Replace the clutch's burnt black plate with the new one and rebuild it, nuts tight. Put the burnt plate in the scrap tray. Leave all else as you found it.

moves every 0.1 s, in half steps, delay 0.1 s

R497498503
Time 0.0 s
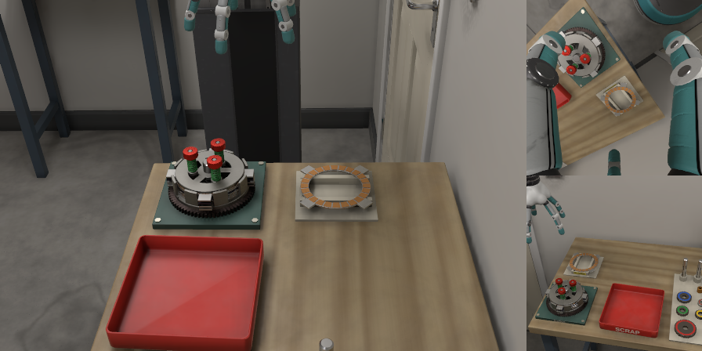C537 R485605498500600500600500494158t500410647i585472647m553573647r447573647l415472647e478495588

B503500500
B509501500
B518501500
B527502500
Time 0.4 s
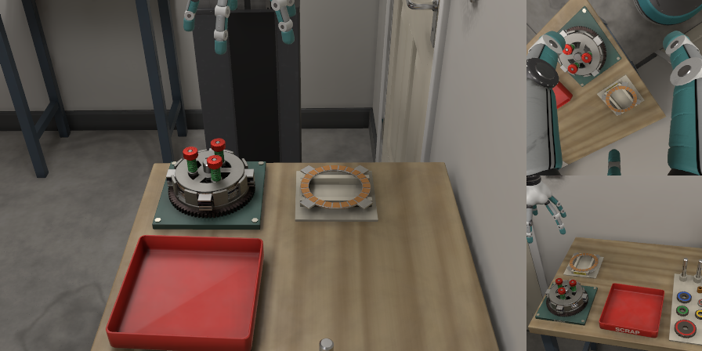C537 R485605495500600500600500494158t500410647i585472647m553573647r447573647l415472647e478495584

B534503500
B540503499
B544503499
B545503500
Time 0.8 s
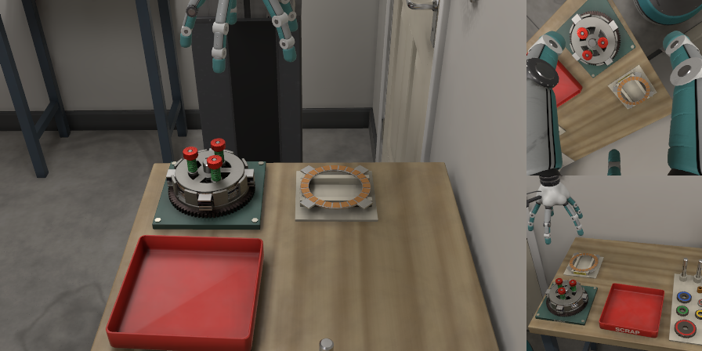C537 R485605477500600500600500494158t500410647i585472647m553573647r447573647l415472647e478495567

B545503500
B544503500
B540503499
B535503499
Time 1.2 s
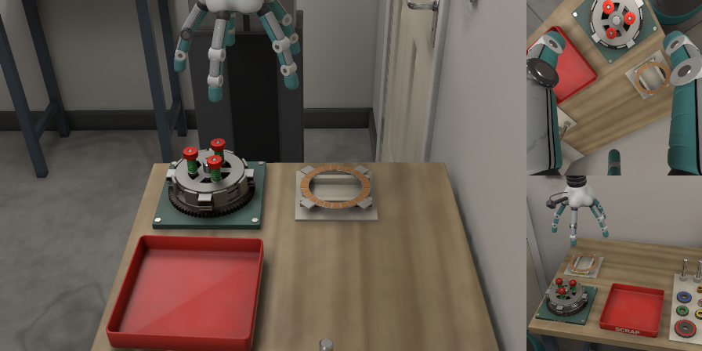C537 R485605457500600500600500494158t500410647i585472647m553573647r447573647l415472647e478495547

B528502500
B520501500
B511501500
hold
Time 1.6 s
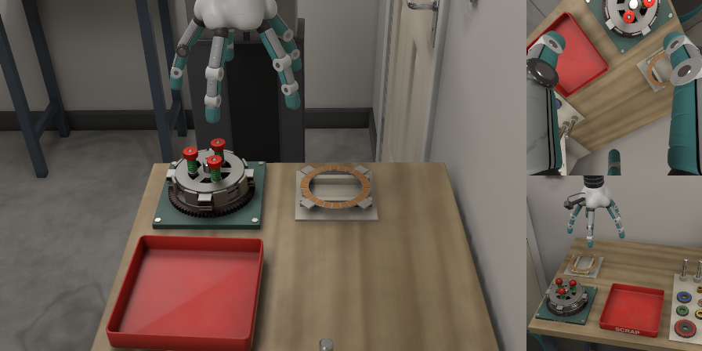C537 R485605448500600500600500494158t500410647i585472647m553573647r447573647l415472647e478494539

hold
hold
hold
hold
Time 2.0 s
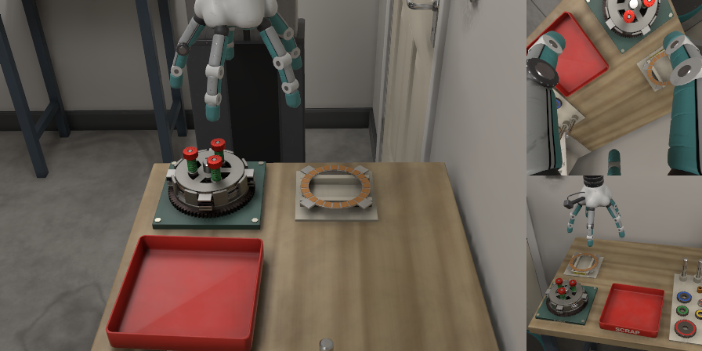C537 R485605448500600500600500494158t500410647i585472647m553573647r447573647l415472647e478494538

hold
hold
hold
R497500505500510500500t500503500i497501500m498498500r502498500l503501500
R495504510500520500500t500506500i494502500m496495500r504495500l506502500
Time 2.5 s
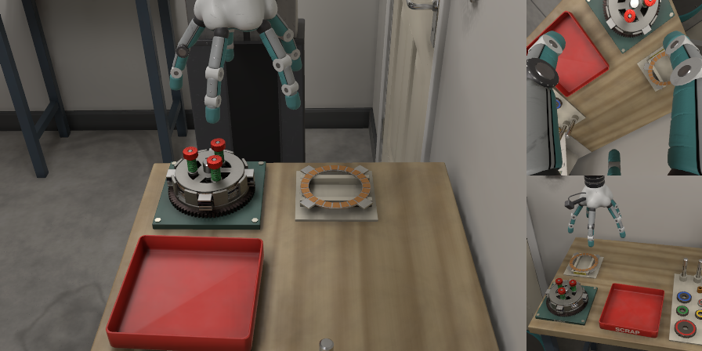C537 R485605448500600500600500493158t500410647i585472647m553573647r447573647l415472647e478495538

R493506517500528500500t500509500i492503500m495493500r505493500l509503500
R493508519499532499500t500510500i491503500m494492500r506492500l509503500
R492510524499534499500t500509500i490503500m494491500r506491500l510503500
R490512528500536500500t500507500i490503500m494491500r506491500l510503500
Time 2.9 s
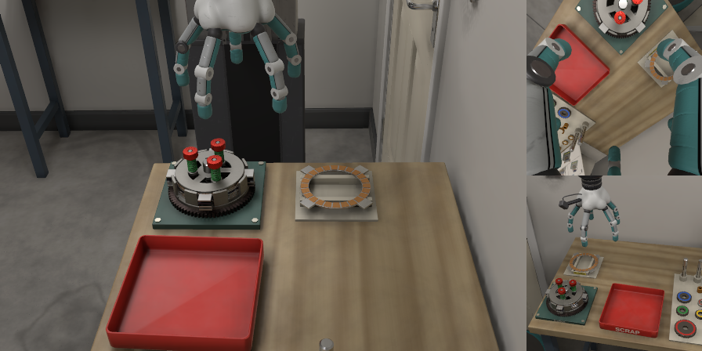C537 R484607451500600500597500474145t500419647i577475647m547565647r453565647l424475647e478494539

R488516532500536500500t500505500i490503500m494491500r506491500l510503500
R488518535500536500500t500505500i490503500m494491500r506491500l510504500
R488518538500536500500t500506500i490503500m494491500r506491500l510504500
R486520539500536500500t500507500i490504500m493491500r507491500l510504500
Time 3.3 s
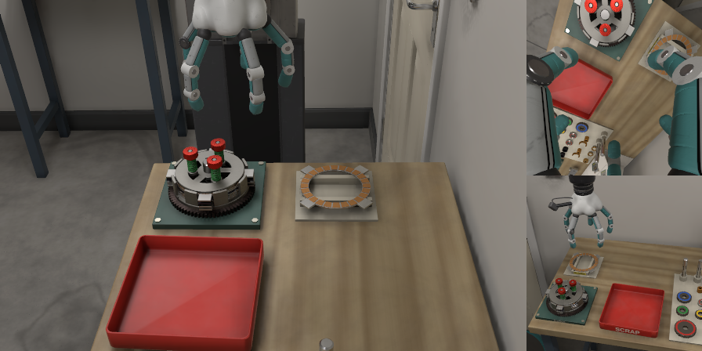C537 R482611458500600500584500446120t500429647i563479647m539553647r461553647l437480647e477492543

R486520539500536500500t500508500i490504500m494492500r506492500l510503500
R487518536500534500500t500509500i496502500m497497500r503497500l504501500
R487518536500534500500t500509500i496501500m497497500r503497500l505501500
R488518538500536500500t500509500i497501500
